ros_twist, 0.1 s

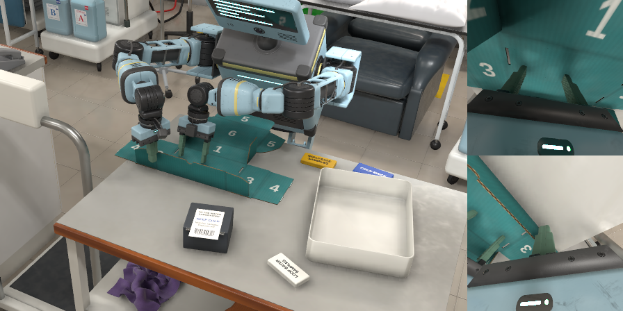R 604 -203 62, -1 2 -100, 90 -44 -2, 0. L 481 -123 17, 26 -2 -97, 9 100 0, 71. Base. Camera 2007 538 1114, -79 -27 -55, -35 94 5

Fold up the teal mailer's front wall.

right_twist: {linear: {x: 0.075, y: -0.090, z: -0.034}, angular: {x: 0.00, y: 0.04, z: -1.25}}
right_gripper: {position: 0.000}
left_twist: {linear: {x: 0.000, y: 0.000, z: 0.000}, angular: {x: 0.00, y: 0.00, z: 0.00}}
left_gripper: {position: 0.072}
cmd_vel: {linear: {x: 0.000, y: 0.000}, angular: {z: 0.00}}
